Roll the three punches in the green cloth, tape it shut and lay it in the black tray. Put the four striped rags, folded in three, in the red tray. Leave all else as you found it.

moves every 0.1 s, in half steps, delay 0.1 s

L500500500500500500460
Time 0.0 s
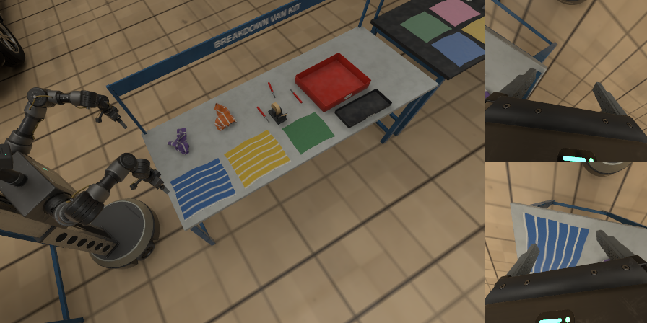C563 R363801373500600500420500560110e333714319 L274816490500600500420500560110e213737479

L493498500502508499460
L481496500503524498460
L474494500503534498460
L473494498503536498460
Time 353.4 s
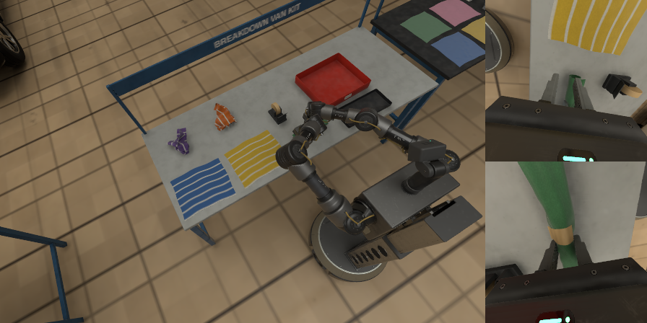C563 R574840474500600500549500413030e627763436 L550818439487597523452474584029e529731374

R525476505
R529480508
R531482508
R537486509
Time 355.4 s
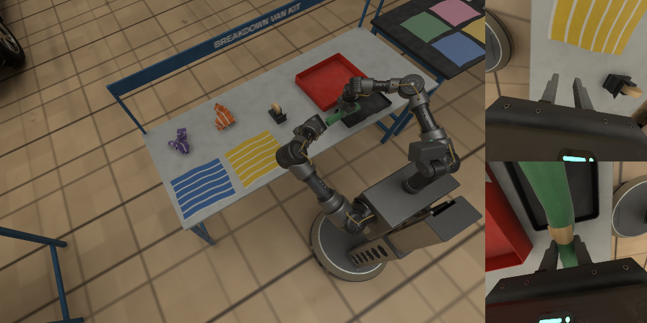C563 R626831494500600500548500412030e678745465 L550818439487597523452474584029e529731374

R547498522e536500508
R547500522e535500506
R547500522e535498506
R547498522e534498504
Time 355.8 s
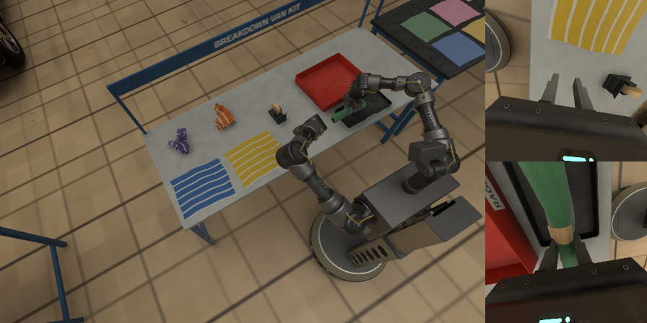C563 R636832499500600500548500412030e686745467 L550818439487597523452474584029e529731374

R545498521e531498504
R545500521e528500503
R542500521e528500503
R542502521e528504503
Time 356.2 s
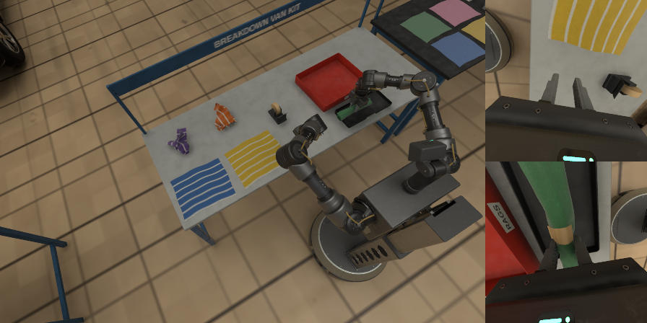C563 R645832504500600500548500412030e693745468 L550818439487597523452474584029e529730374

R542502521e525502503
R541504519e523502502
R536502519e520502501
R531502515e517504501
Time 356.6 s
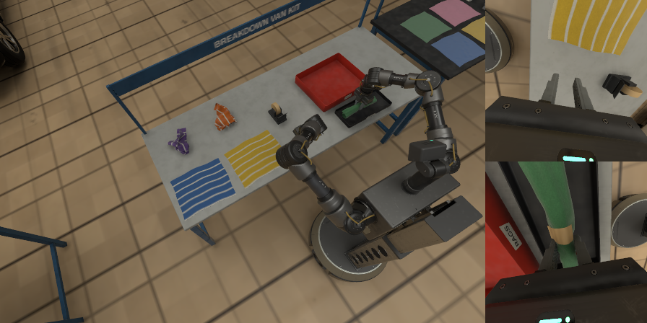C563 R654834508500600500548500412030e699746469 L550818439487597523452474584029e529730374

R521500510e512500500
R510498505
hold
hold
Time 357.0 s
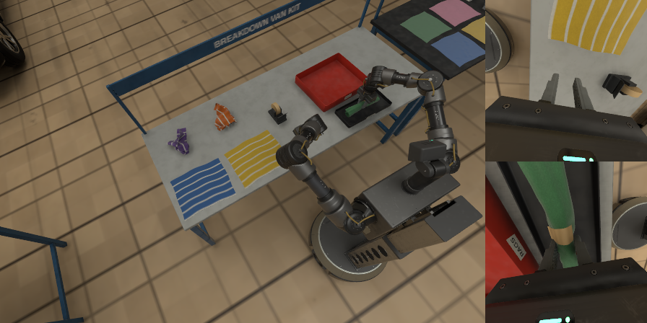C563 R659835511500600500548500412030e701746469 L550818439487597523452474584029e529730374

hold
R502496499
hold
R502500499
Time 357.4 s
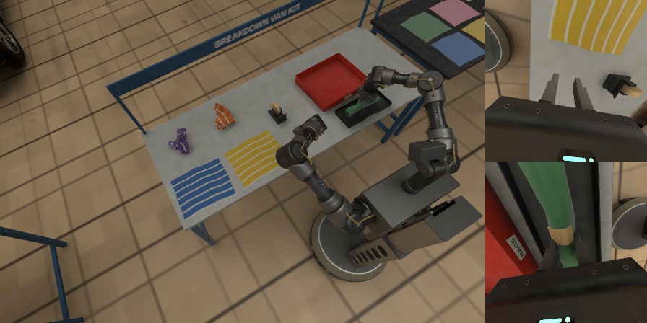C563 R659835511500600500548500412030e701746469 L550818439487597523452474584029e529731374

R502506499
R503512501e506518506
R506518501e510526508
R506522501
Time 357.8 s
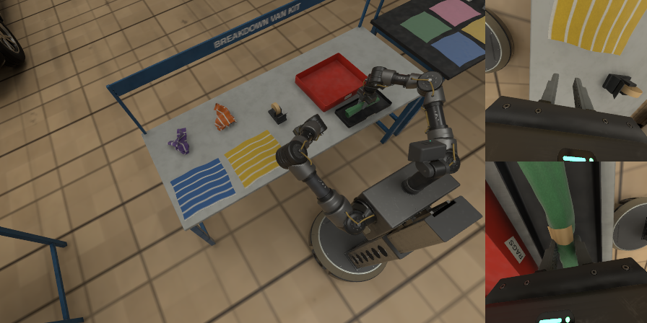C563 R659837511500600500548500412030e702748470 L550818439487597523452474584029e529731374

R506522501
R504520500
R502518499
R500514500501500502500
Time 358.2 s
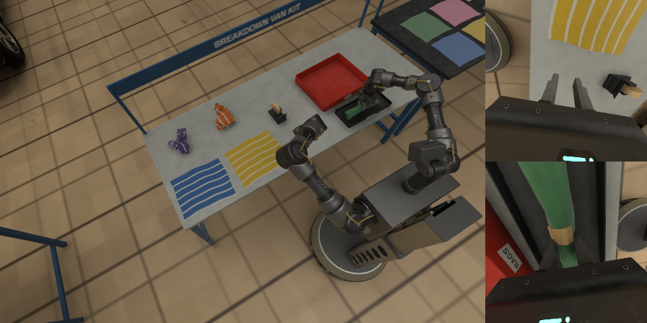C563 R660842512500600500548500412030e703752471 L550818439487597523452474584029e529731374

R500512500
R502512499
R501510497
R499506498
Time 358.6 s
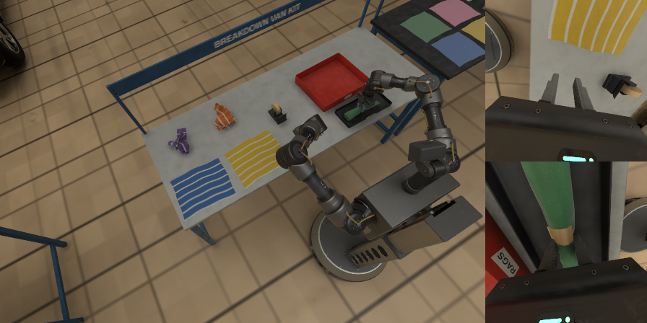C563 R660846512499600500548501412030e703755472 L550818439487597523452474584029e529731374

R499502498
hold
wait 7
R499498498
hold
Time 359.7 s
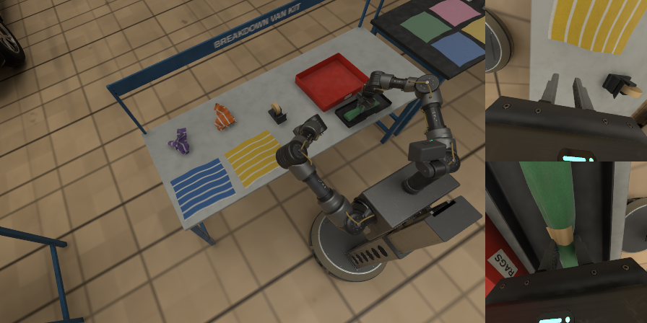C563 R660847512499600500548501412030e703756472 L550818439487597523452474584029e529731374

R500500500
R500500500
R502500499
R501500497
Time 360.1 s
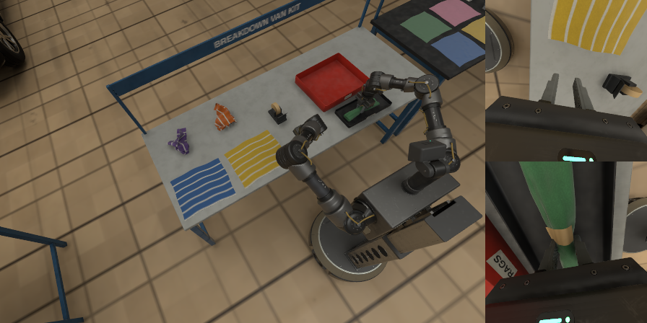C563 R660848512499600500548501412030e703756472 L550818439487597523452474584029e529731374

hold
R499500498
hold
R500500500
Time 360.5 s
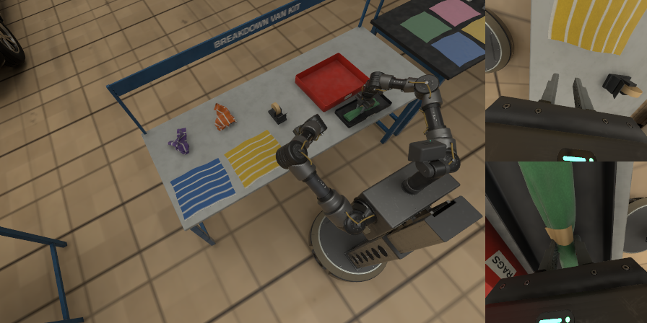C563 R660848512499600500548501412030e703756472 L550818439487597523452474584029e529731374

R500500500
R500502500
R500496500
hold
hold
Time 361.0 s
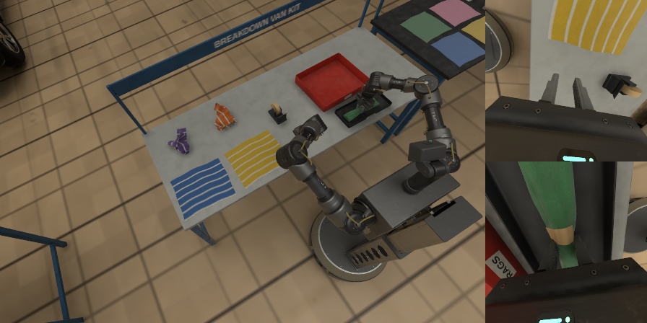C563 R660848512499600500548501412030e703757472 L550818439487597523452474584029e529731374

hold
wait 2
R501498497
hold
hold
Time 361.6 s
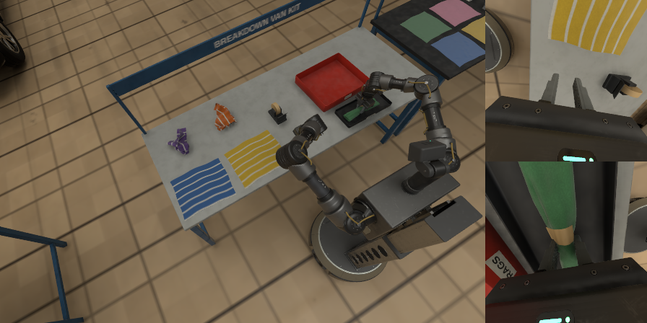C563 R660848512499600500548501412030e703757472 L550818439487597523452474584029e529731374

R500500500
hold
hold
R500502500500500500537
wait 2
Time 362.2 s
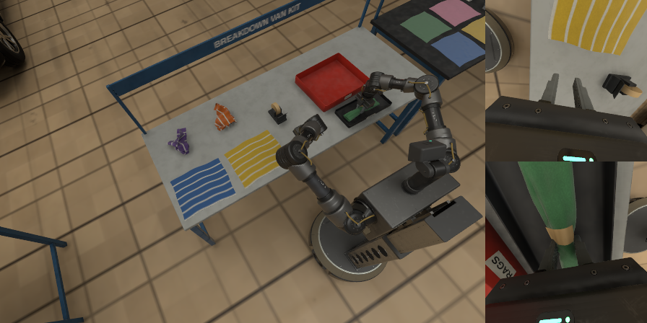C563 R660848512499600500548501412030e703757472 L550818439487597523452474584029e529731374

hold
hold
hold
hold
